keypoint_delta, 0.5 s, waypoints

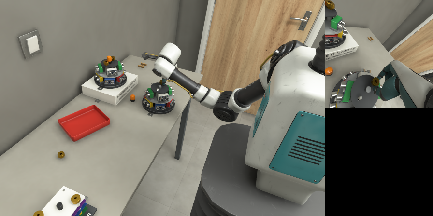R 53 613 974, 0 100 0, 5 0 100, 7, tips 14 31 124, 15 62 125, 7 45 62, -10 43 56, -22 42 51. Base. Camera 737, 5 63 78, 100 -7 0

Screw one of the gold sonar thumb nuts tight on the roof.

R497500505526500506473500495t500496500i501504500m500500502r500500501l500500500 B500500500
